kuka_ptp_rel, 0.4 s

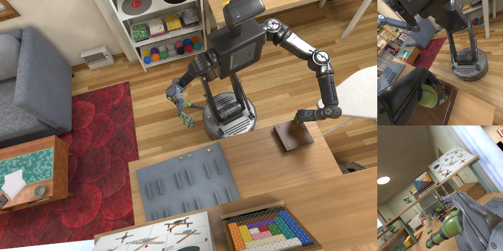R joints -24 26 72 142 86 -49 57, 317 -401 1209, 79 61 -8, 60 -73 32, 96, tips 15 -12 123, 21 106 124, 4 106 125, -13 107 122, -28 104 102. L joints 81 24 -92 50 120 -96 -115, 516 164 912, 1 0 -100, 76 65 1, 3, tips 18 -34 124, 16 -60 126, 6 -44 70, -10 -41 62, -21 -40 56. Torso joints 445. Base. Camera 813 -540 2226, -42 7 -91, 44 89 -14

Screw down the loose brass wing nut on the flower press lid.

R: PTP_REL {A1 0.03, A2 0.42, A3 0.26, A4 -0.21, A5 0.10, A6 -0.09, A7 0.33}
L: PTP_REL {A1 2.21, A2 18.38, A3 -1.83, A4 28.20, A5 -2.03, A6 32.94, A7 47.64}
L: GRIP(10.5)
L: SET_thumb({thumb_x -0.2, thumb_y 5.3, thumb_z 0.4})
L: SET_index({index_x -1.1, index_y -6.9, index_z 0.7})
L: SET_middle({middle_x 0.1, middle_y 0.1, middle_z 3.1})
L: SET_ring({ring_x 0.0, ring_y 0.5, ring_z 2.5})
L: SET_little({little_x 0.2, little_y 0.7, little_z 2.6})
SET_torso({t1 -2.2})
